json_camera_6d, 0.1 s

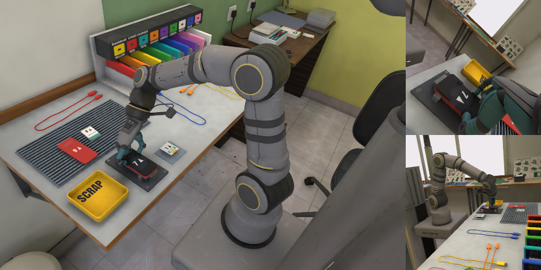R -192 64 729, -4 77 63, -56 51 -65, 27, tips 13 12 92, 14 66 92, 5 38 56. Base. Camera 586, 11 -73 -67
{"arm": {"position": [-0.192, 0.064, 0.729], "rotation": [0.829, 0.378, -0.413, -0.559, 0.511, -0.653], "gripper": 0.027, "thumb": [0.013, 0.012, 0.092], "index": [0.014, 0.066, 0.092], "middle": [0.005, 0.038, 0.056]}, "base": [0.000, 0.000, 0.000]}

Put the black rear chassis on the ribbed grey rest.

{"arm": {"position": [-0.192, 0.062, 0.726], "rotation": [0.828, 0.380, -0.413, -0.559, 0.510, -0.653], "gripper": 0.012, "thumb": [0.014, 0.026, 0.087], "index": [0.016, 0.050, 0.086], "middle": [0.005, 0.038, 0.056]}, "base": [0.000, 0.000, 0.000]}
